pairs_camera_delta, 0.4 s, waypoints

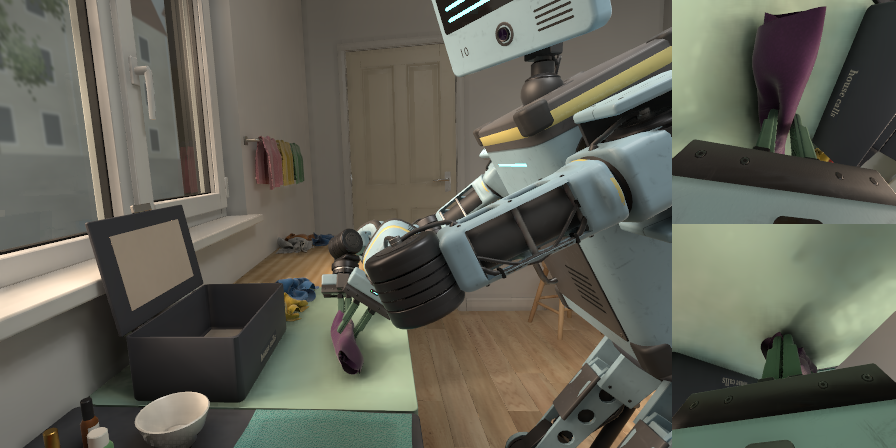R 20 240 957, -2 89 -45, 99 -4 -12, 2. L 25 222 838, -50 84 19, -85 -52 4, 18. Base. Camera 389, -5 -99 -14

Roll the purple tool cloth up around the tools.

R: position x=-3 y=+2 z=+2 rotation rx=+0.3 ry=+0.0 rz=+0.0 grip=-2 | L: position x=+4 y=+5 z=+1 rotation rx=+0.0 ry=-1.9 rz=+0.2 grip=-3
